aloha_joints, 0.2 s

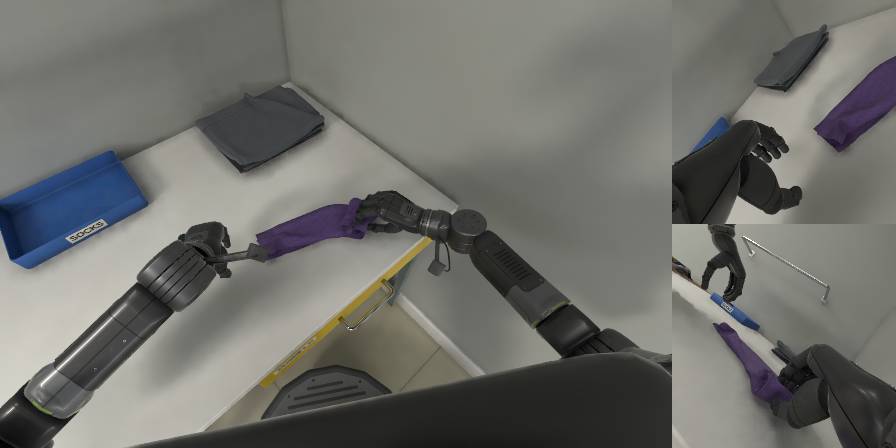R joints 7 34 -22 86 118 -39 -91, 455 -150 824, 38 55 -74, 43 61 67, 15, tips 15 31 124, 21 62 125, 4 60 125, -13 60 122, -27 63 109. L joints 16 35 -44 128 1 -88 58, 386 155 874, 9 1 -100, -99 -9 -9, 48, tips 15 -15 125, 21 -79 125, 4 -78 125, -13 -79 121, -27 -81 109. Torso joints 354. Base. Head -10 56. Camera 63 -13 1434, 54 -10 -83, -17 -99 0
[0.282, 0.611, -0.768, 2.231, 0.025, -1.538, 1.005, 0.50, 0.015, -0.015, 0.125, 0.021, -0.079, 0.125, 0.004, -0.078, 0.125, -0.013, -0.079, 0.121, -0.027, -0.081, 0.109, 0.117, 0.589, -0.375, 1.505, 2.053, -0.679, -1.580, 0.15, 0.015, 0.031, 0.124, 0.021, 0.062, 0.125, 0.004, 0.060, 0.125, -0.013, 0.060, 0.122, -0.027, 0.063, 0.109, 0.354, 0.000, 0.000, 0.000, -0.173, 0.978]

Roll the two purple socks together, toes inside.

[0.282, 0.611, -0.768, 2.231, 0.025, -1.538, 1.005, 0.50, 0.015, -0.015, 0.125, 0.021, -0.078, 0.125, 0.004, -0.077, 0.125, -0.013, -0.079, 0.121, -0.027, -0.081, 0.109, 0.121, 0.584, -0.377, 1.498, 2.051, -0.680, -1.583, 0.00, 0.015, 0.035, 0.124, 0.021, 0.057, 0.125, 0.004, 0.054, 0.125, -0.013, 0.054, 0.122, -0.027, 0.059, 0.109, 0.354, 0.000, 0.000, 0.000, -0.173, 0.978]
